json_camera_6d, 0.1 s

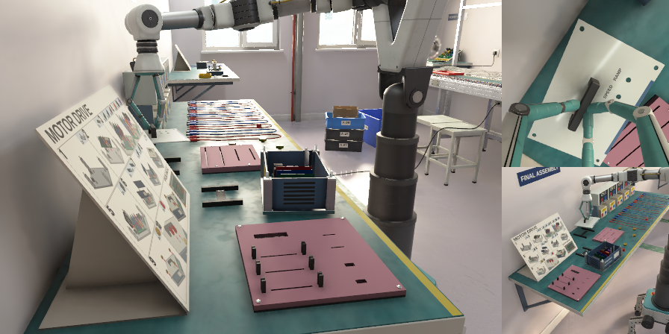R -282 -120 1148, 2 97 23, 96 -9 27, 6, tips 0 -15 198, 6 5 197, -2 6 198. Base. Camera 361, -1 -95 -32
{"arm": {"position": [-0.282, -0.120, 1.148], "rotation": [-0.284, -0.215, 0.934, 0.959, -0.086, 0.272], "gripper": 0.006, "thumb": [0.000, -0.015, 0.198], "index": [0.006, 0.005, 0.197], "middle": [-0.002, 0.006, 0.198]}, "base": [0.000, 0.000, 0.000]}

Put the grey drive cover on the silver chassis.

{"arm": {"position": [-0.261, -0.137, 1.127], "rotation": [-0.242, -0.232, 0.942, 0.970, -0.083, 0.229], "gripper": 0.043, "thumb": [0.000, 0.019, 0.184], "index": [-0.021, -0.020, 0.179], "middle": [0.025, -0.023, 0.177]}, "base": [0.000, 0.000, 0.000]}
